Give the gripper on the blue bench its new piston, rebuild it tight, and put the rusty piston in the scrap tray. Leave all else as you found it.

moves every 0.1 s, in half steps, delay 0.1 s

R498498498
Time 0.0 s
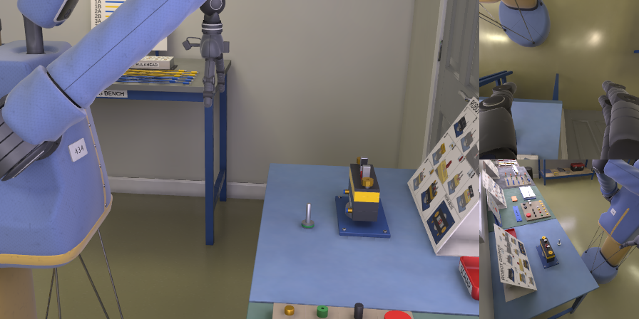C520 R482615708499600500512500599152t500408677i515590678m485590678e482516598

B504504505
B513512516
B522521527
B525525531
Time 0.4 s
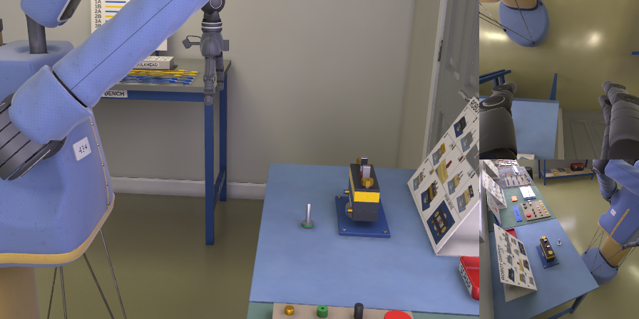C520 R482614713500600500509500600152t500408677i515590678m485590678e486517602

R501502508 B520520525
hold
hold
hold
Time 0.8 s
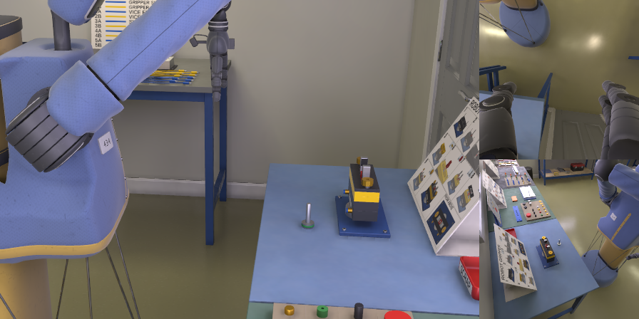C520 R484615727499600499503501600152t500408677i515590678m485590678e494516617

hold
hold
hold
hold
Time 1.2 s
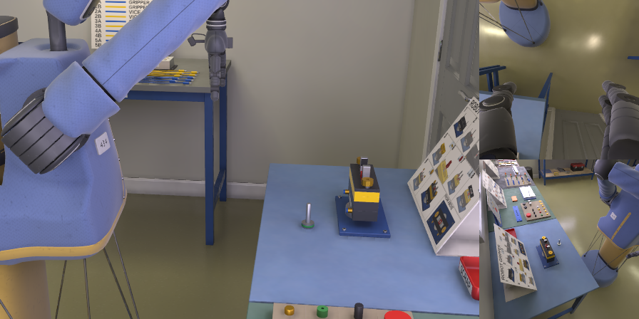C520 R485615726499600500503500600152t500408677i515590678m485590678e495516617

hold
hold
hold
R502498498t500501500i500499500m500499500
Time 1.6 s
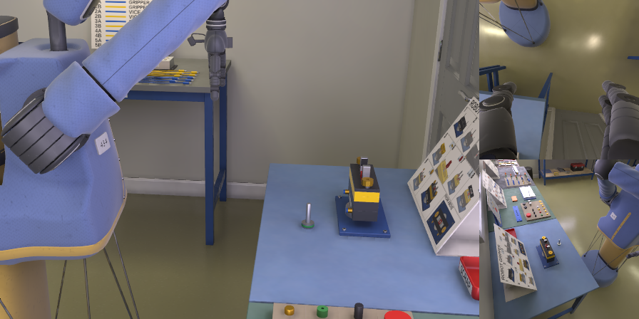C520 R484615726499600500503500600152t500408677i515590678m485590678e495516617

R514498484500496500500t500509500i500491500m500491500e496484480
R529500469500492500500t500512500i500488500m500488500e486466463
R541498455500490500500t500511499i500489499m500489499e478454450
R548498448500490500500t500508499i500490499m500490499e488462445
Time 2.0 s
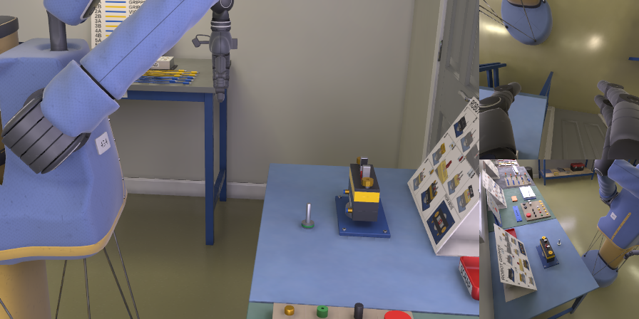C520 R490615721499600499498501600135t500420677i515578678m485578678e492510611

R552498446500490500500t500506500i500489500m500489500e504480443
R552500446500488500500t500506500i500488500m500488500e514494446
R554500445500488500500t500506500i500488500m500488500e514496446
R552500446500488500500t500507500i500488500m500488500
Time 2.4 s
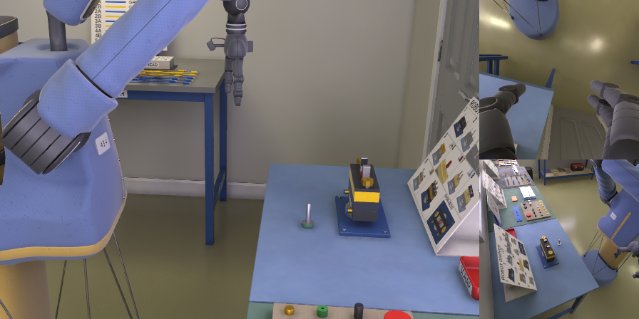C520 R502616709499600500490500599113t500428677i515564678m485564678e493507600

R550500448500488498500t500508500i500488500m500488500
R552500448500488498500t500509500i500488500m500488500
R550500448500488500500t500509500i500488500m500488500
R550500448500488500500t500509500i500488500m500488500
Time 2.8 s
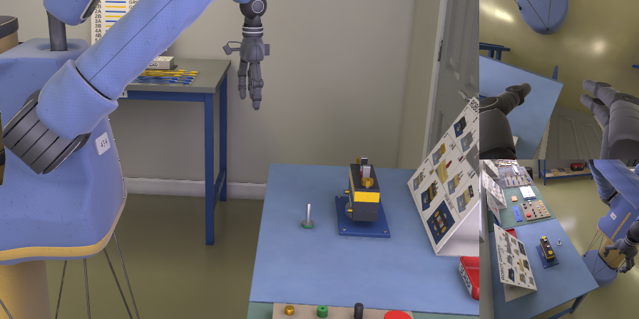C520 R513616698499600500481500598088t500439677i515549678m485549678e495507589

R552500448498488498500t500510500i500488500m500488500e502494462
R550500448498488498500t500510500i500488500m500488500e498492466
R551498450500490498500t500511500i500488500m500488500e500496464
R552500448500488500500t500512500i500488500m500488500e504500463
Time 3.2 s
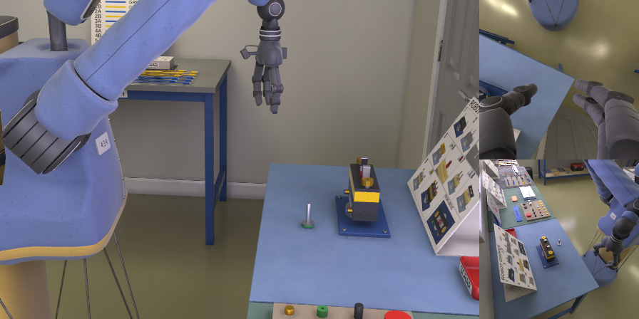C520 R523616688499600500473500596065t500449677i515536678m485536678e496506582

R552500448500488500500t500512500i500495500m500495500
R553500450500488498500t500512500i500495500m500495500
R553500450500488498500t500512500i500497500m500497500
R551500450498488498500t500504499i500497499m500497499
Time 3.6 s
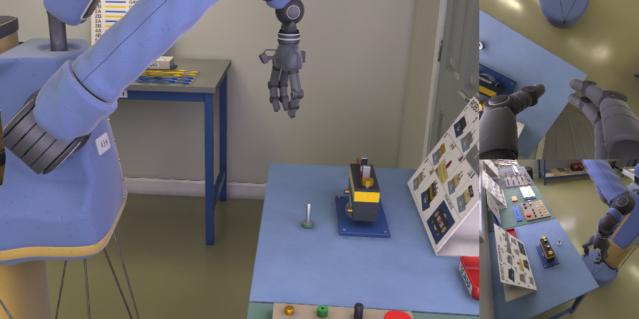C520 R537617675499600501463499593038t500466677i515527678m485527678e496506572

R552500448498490498500t500515495i500486496m500486496
R551500450500488498500t500503500i500499500m500499500
R552500448500488500500t500515496i500491497m500491497
R553500450498488500500t500498502i500506502m500506502
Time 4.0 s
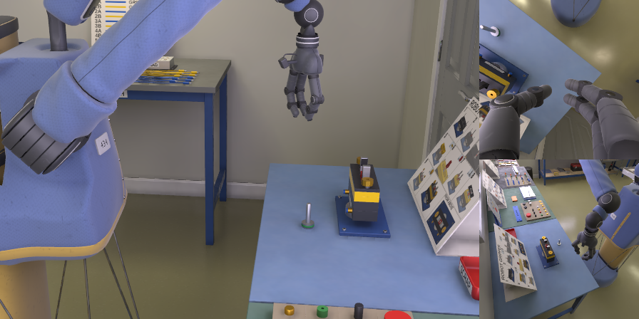C520 R548617663499600501455499589022t500476675i515520676m485520676e497506565

R553500450498488498500t500497502
R551500450500488498500
R550498448500488498500
R550500448500490498500
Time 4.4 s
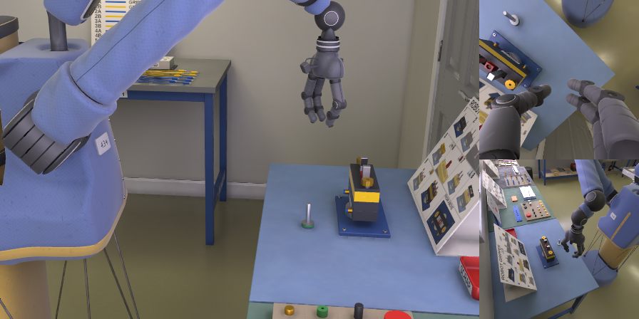C520 R559618654499600501449499586028t500474676i515525678m485525678e497507562

R553500450498488498500
R553500450498488500500
R551500450500488500500
R553500450500488498500
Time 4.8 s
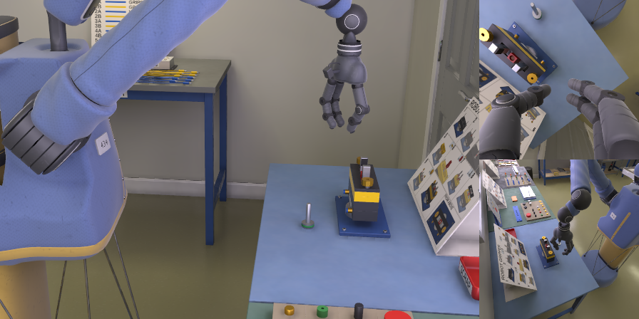C520 R570618642499600500441499581029t500473677i515525678m485525678e498508558

R552498448500488498500
R549498452498490498500e502504502
R540498461498492498500e503502506
R527496475500494498500e504504504
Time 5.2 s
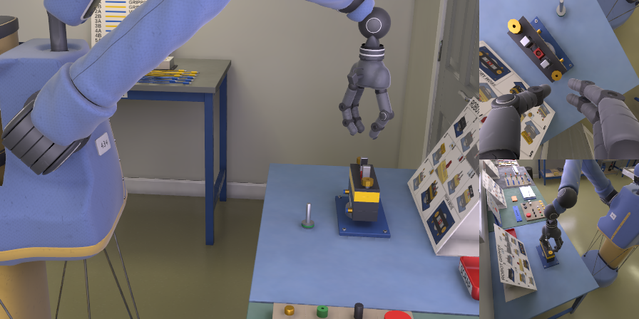C520 R581619631499600500435499576029t500473677i515525678m485525678e498509556

R515498486500496498500
hold
hold
hold
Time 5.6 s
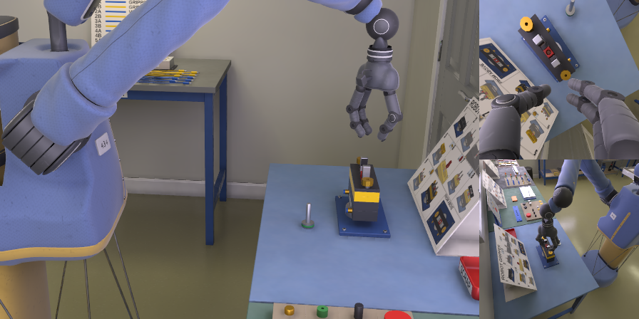C520 R584619628500600500433500574029t500473677i515525678m485525678e498509556

hold
hold
R496496504
hold
hold
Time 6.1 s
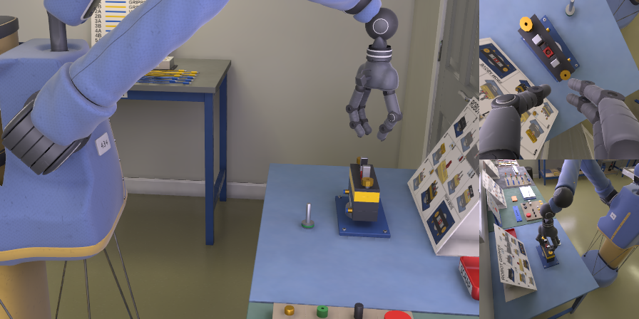C520 R584619629500600500433500574029t500473677i515525678m485525678e498508556

hold
R486522504
R476544505500498500500
R474550503
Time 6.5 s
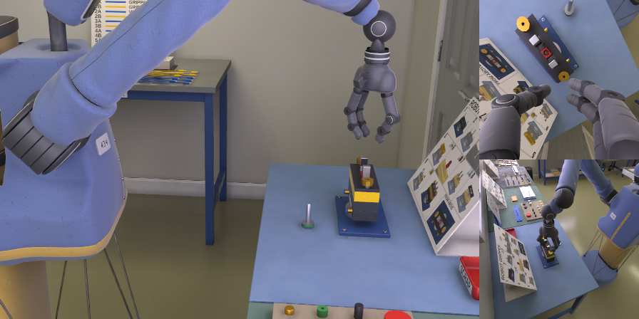C520 R583622629500600500433500574029t500473677i515525678m485525678e499509555

R478538505500498500500
R486520504
R494506503
hold
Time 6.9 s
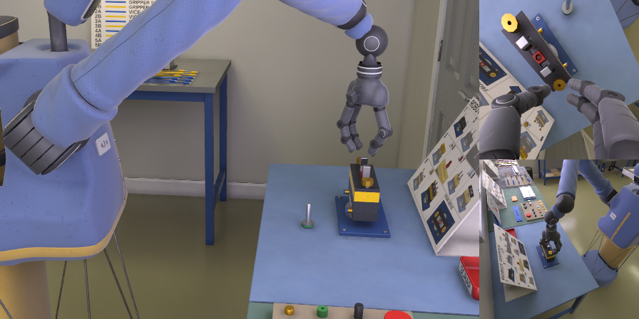C520 R579629629500600500432500573029t500473677i515525678m485525678e501512552

R498498502
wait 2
R498514500
R500530500
R500532500
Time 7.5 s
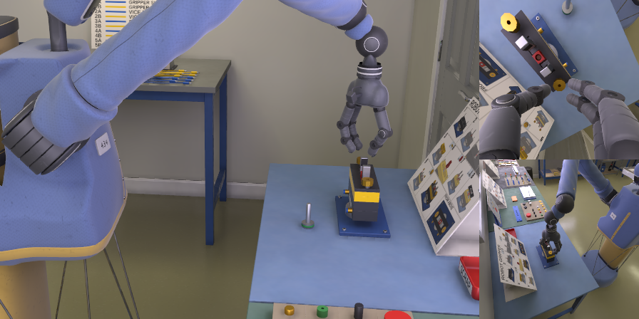C520 R579630629500600500432500573029t500473677i515525678m485525678e502513551

R498522502
R496510502e506506501
R496504502e502502504
hold
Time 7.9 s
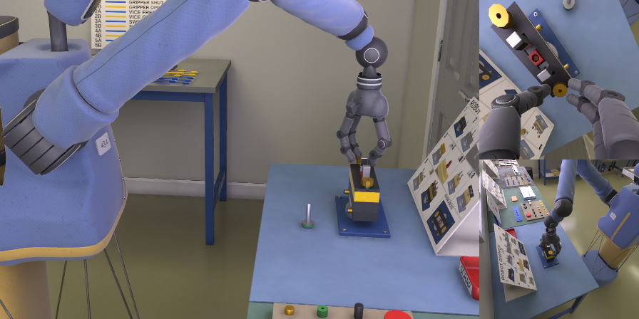C520 R580636629500600500432500573029t500473677i515525678m485525678e504515551

hold
Rt500504500i500496500m500496500
Rt500505500i500495500m500495500
R498498502t500505500
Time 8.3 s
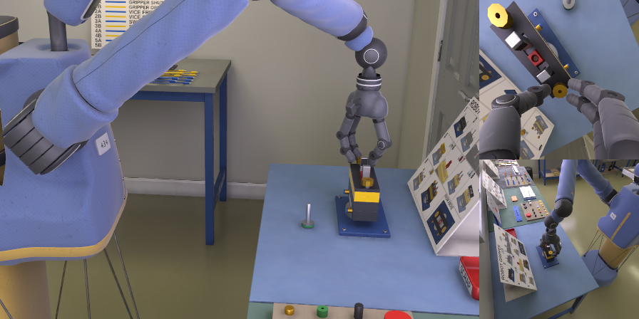C520 R579636629500600500432500573026t500475677i515523678m485523678e504515551

Rt500505500i500495500m500495500
Rt500500499i500495500m500495500
Rt500501500i500499500m500499500
Rt500515494i500491496m500491496
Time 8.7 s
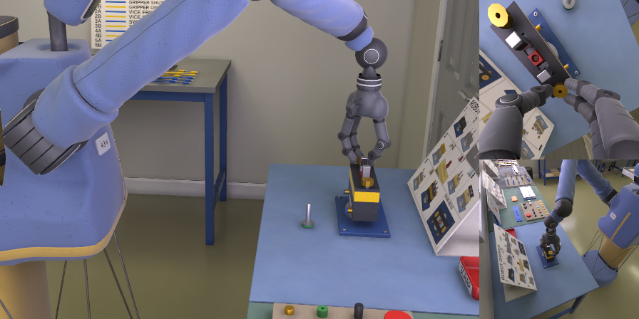C520 R579636629500600500432500573019t500478677i515519678m485519678e504515551

Rt500529487i500481492m500481492
R498498502500498500500t500537479i500474487m500473487
R498496502500482500500t500535480i500474488
R496496504500458498500t500535481m500472487
R496494504500430498500
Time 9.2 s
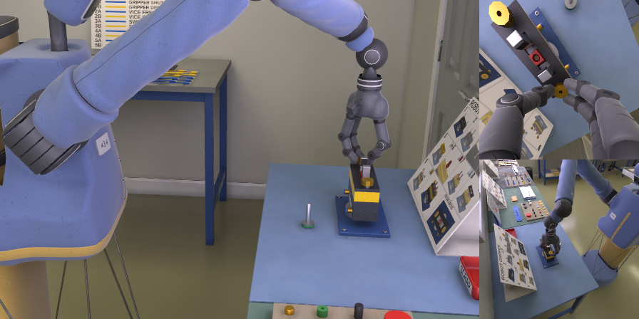C520 R580637629500600500428499570014t500481675i515517677m485518677e504515551

R496496504498408500500i500474488e482474532
R497496506498394500500
R497494506500398498500t500527487i500480491m500479491e478470537
R496494504500434498500t500510497i500493498m500493498
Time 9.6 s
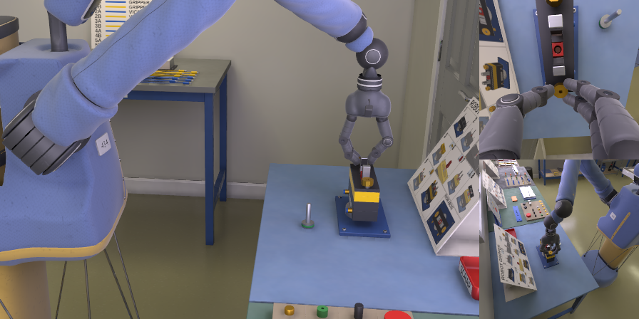C520 R580637629500600500400500506014t500481676i515517677m485518677e498508559

Rt500499500i500501500m500501500
R496496502500496500500t500498500i500502500m500502500
Rt500498499i500503500m500503500
Rt500498499i500503500m500503500
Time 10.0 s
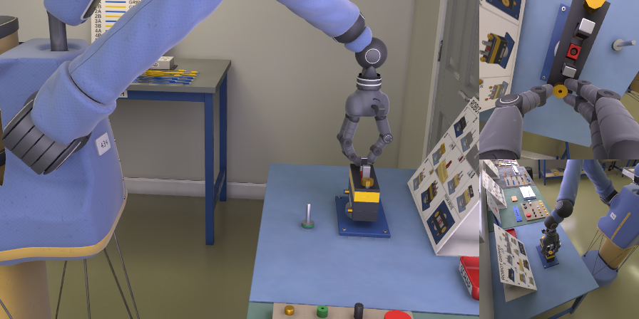C520 R580636629500600500401500485019t500478676i515519677m485519678e497507560

Rm500503500
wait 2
Rt500499500i500502500m500501500
Rt500498501m500502500
Ri500502500
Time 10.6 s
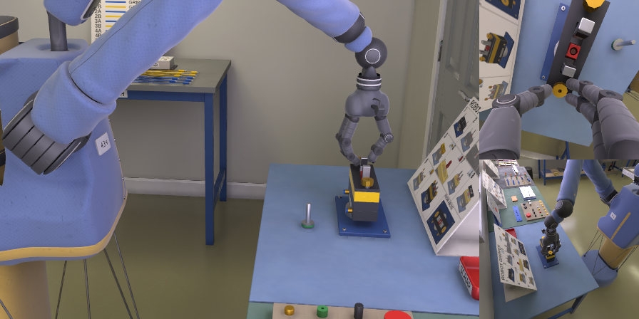C520 R580636629500600500401500486025t500476676i515523678m485523678e497507560

hold
Rt500495500i500505500m500505500
R498494504499500506500t500491500i500509500m500509500e519518506
R494492501498500514500e529532505
R481496476e525532469
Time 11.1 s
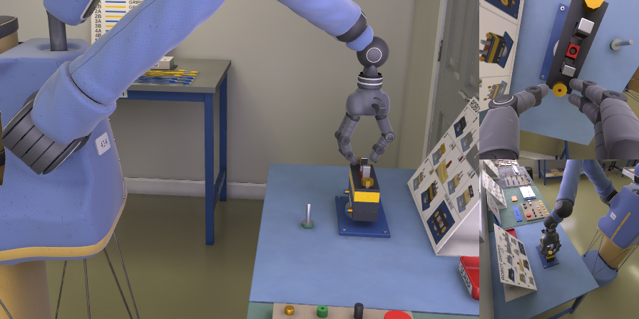C520 R579635629497600500401497486039t500468676i515530678m485530678e498508560

R467498457498500504500e516528430
R467496474e515528442
R479498508e517522486
R491498531
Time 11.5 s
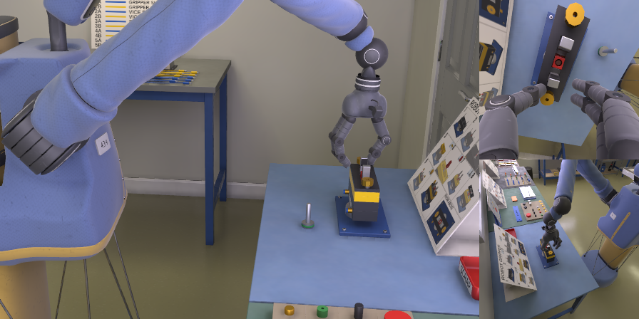C520 R574635624494600499401494486048t500463677i515533678m485533678e502514549

R494498539t500503500
R488500538t500507499
R482500534t500510499
R475498525t500513498
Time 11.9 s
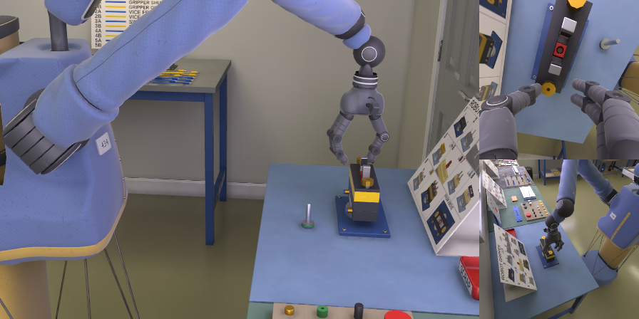C520 R574635630494600499401494486053t500457678i515533678m485533678e503514553

R470498518t500514498
R467500514t500516497
R478500515t500516497
R516498514t500511497
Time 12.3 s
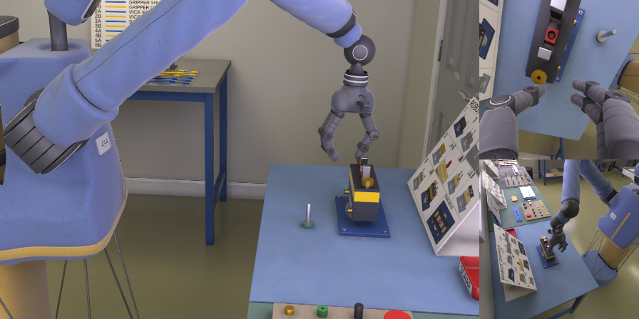C520 R569635634494600499401493485042t500468676i515533678m485533678e503514553

R552498512t500499500
R558500481t500493501
R540500449t500492502e502506486
R501496437e489494459
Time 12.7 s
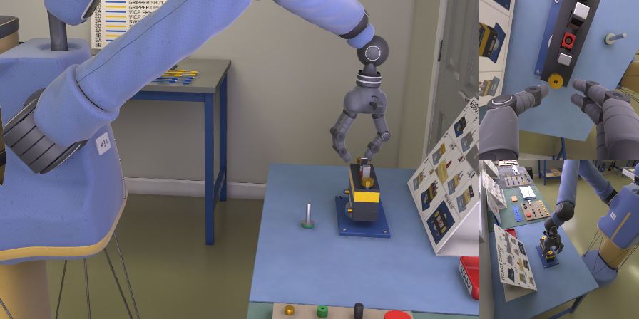C520 R578636631493600499401492486042t500469675i515533678m485533678e505516557

R470494449
R464494484
R480498516
R491500531
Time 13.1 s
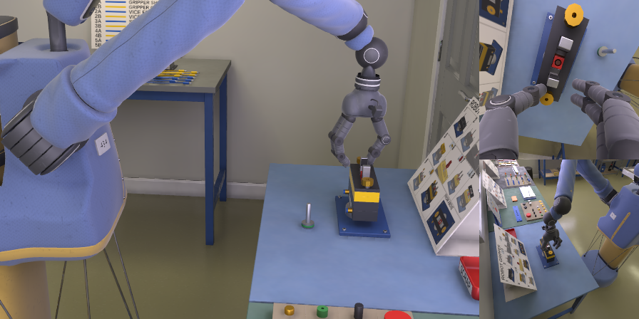C520 R574635624494600499401494486047t500463677i515533678m485533678e502514549

R494500539
R488500540t500506499
R484500536t500509499
R475498525t500512498
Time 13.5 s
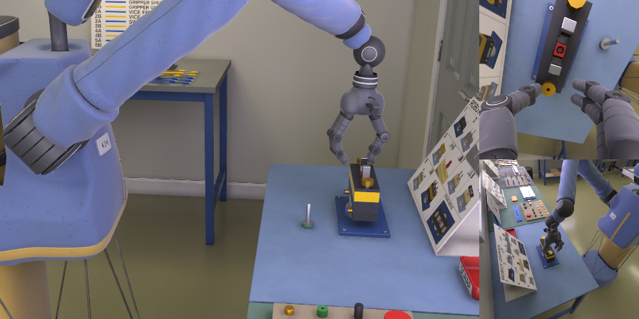C520 R574635630494600499401494486054t500457678i515533678m485533678e503514553

R470498516t500514498
R469498514t500515497
R478498515t500516497
R516498514t500510498
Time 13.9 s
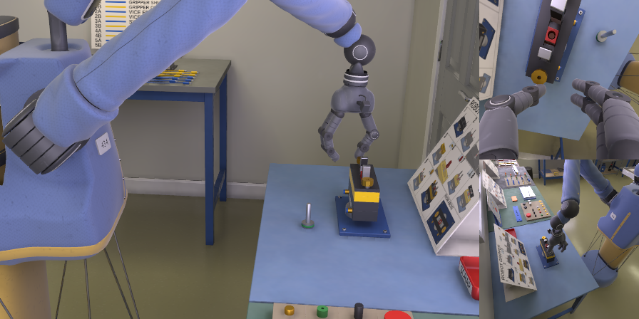C520 R568635634494600499401493485040t500471675i515533678m485533678e503514553

R551500510t500499500
R558502481t500493501e513514523
R540498449e501504488
R501494437t500495501e491496457
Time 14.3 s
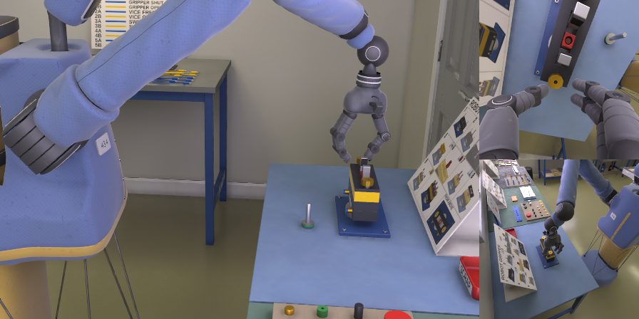C520 R579636630493600499401492486043t500468676i515533678m485533678e504516556

R470494449t500498501e488492449
R466496484
R480498516
R491500531
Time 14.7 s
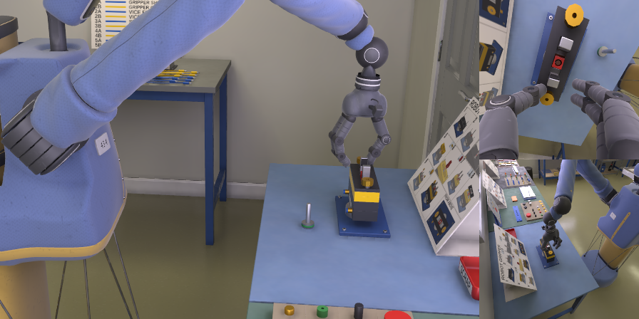C520 R574635624494600499401494486047t500463677i515533678m485533678e502514549

R494500537
R488500538t500506499
R482500536t500509498
R475498525t500512498
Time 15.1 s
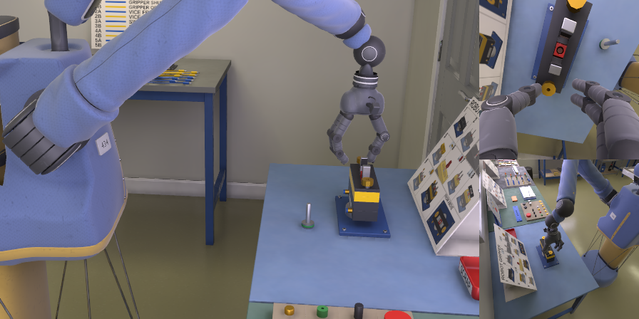C520 R574635631494600499401494486053t500457678i515533678m485533678e503514553

R470498516t500514498
R467498514t500515498
R478500515t500516497
R516498514t500511498
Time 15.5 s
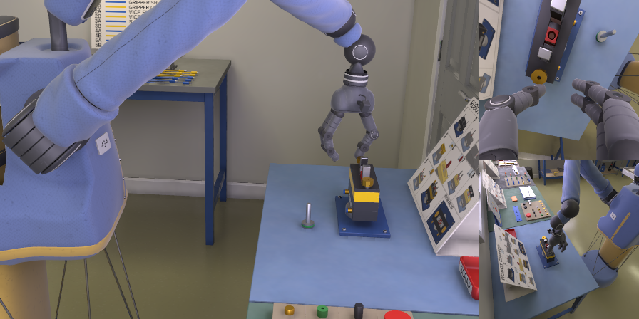C520 R569635634494600499401493485043t500468676i515533678m485533678e503514553

R551500510t500499500
R558500481t500493501e513514523
R540498449e501504488
R501494437t500495501e491496457
